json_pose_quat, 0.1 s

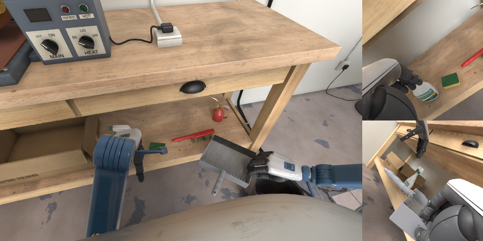R 400 -440 133, 36 43 -83, 46 69 56, 0, tips 22 62 173, 28 82 177, 5 80 176, -18 78 172, -39 83 155. L 506 55 312, 0 0 -100, -100 0 0, 136, tips 21 15 175, 30 -148 177, 6 -149 178, -18 -150 173, -40 -147 146. Head -14 48. Camera 130 -22 920, 65 -16 -75, -24 -97 0
{"right": {"position": [0.400, -0.440, 0.133], "rotation": [0.115, 0.284, 0.913, 0.271], "gripper": 0.000, "thumb": [0.022, 0.062, 0.173], "index": [0.028, 0.082, 0.177], "middle": [0.005, 0.080, 0.176], "ring": [-0.018, 0.078, 0.172], "little": [-0.039, 0.083, 0.155]}, "left": {"position": [0.506, 0.055, 0.312], "rotation": [0.000, -0.707, 0.707, 0.002], "gripper": 0.136, "thumb": [0.021, 0.015, 0.175], "index": [0.030, -0.148, 0.177], "middle": [0.006, -0.149, 0.178], "ring": [-0.018, -0.150, 0.173], "little": [-0.040, -0.147, 0.146]}, "head": [-0.244, 0.838]}

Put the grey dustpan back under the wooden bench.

{"right": {"position": [0.412, -0.436, 0.134], "rotation": [0.117, 0.284, 0.911, 0.275], "thumb": [0.018, 0.080, 0.166], "index": [0.028, 0.057, 0.166], "middle": [0.007, 0.071, 0.171], "ring": [-0.017, 0.074, 0.170]}, "left": {"rotation": [0.000, -0.707, 0.707, 0.001]}, "head": [-0.247, 0.839]}
